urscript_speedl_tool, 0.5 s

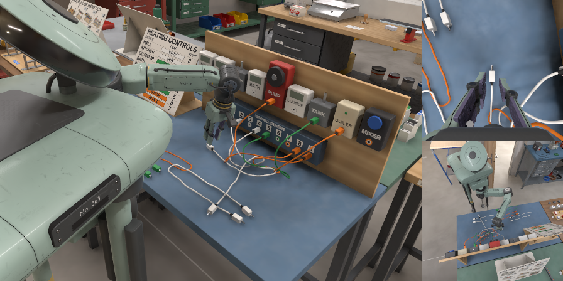R 41 649 1084, -14 96 22, 85 0 53, 26. Base. Camera 1558, 3 52 85, 100 -5 0

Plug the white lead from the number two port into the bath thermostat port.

speedl(in_tool([-0.004, -0.001, 0.012, 0.00, 0.00, 0.00]), a=5)
rq_move(200)
set_base([0.000, 0.000, 0.000])
